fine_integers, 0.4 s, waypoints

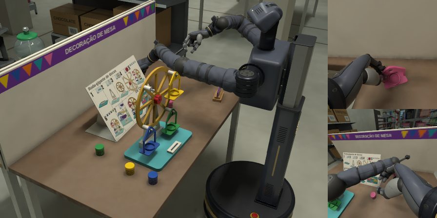R 444 -9 314, 9 68 -73, 99 -2 10, 20, tips 15 29 124, 24 64 126, 6 64 125, -10 40 66, -21 39 59. L 759 -42 88, 15 -27 -95, -87 -50 0, 0, tips 14 -41 124, 24 -54 126, 4 -56 125, -10 -40 61, -21 -39 55. Base. Camera -225 1585 1049, 38 -75 -54, -89 -46 0
44442,-939,31422,-17981,-18315,-8177,1961,1538,2949,12430,2412,6388,12554,632,6433,12495,-978,3988,6602,-2131,3940,5937,75875,-4210,8786,25545,-14840,4072,0,1408,-4067,12447,2442,-5431,12588,437,-5581,12512,-964,-3975,6089,-2117,-3941,5520,0,0,0

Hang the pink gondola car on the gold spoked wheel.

44467,-938,31405,-17984,-18316,-8169,1970,1539,2942,12473,2408,6451,12568,629,6418,12489,-978,3974,6606,-2119,3933,5905,75903,-4209,12439,25554,-14833,4052,0,2100,-8129,10001,1842,-3131,11488,520,-3692,11367,-955,-4077,5740,-2074,-4013,5196,4,0,0
